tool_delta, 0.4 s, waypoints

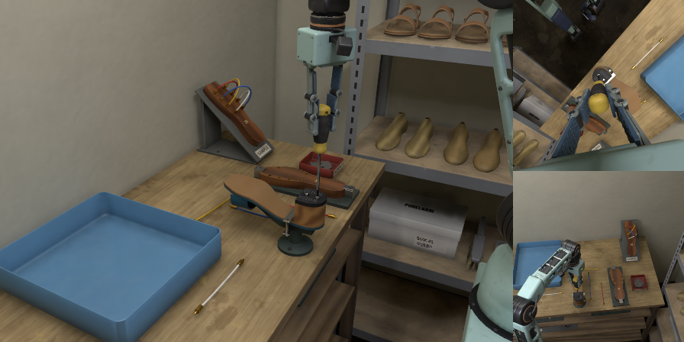R 131 340 892, 1 100 0, -87 1 -49, 30. Base. Camera 657, 0 45 89, 100 0 0

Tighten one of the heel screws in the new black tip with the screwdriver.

R500502500500500390491
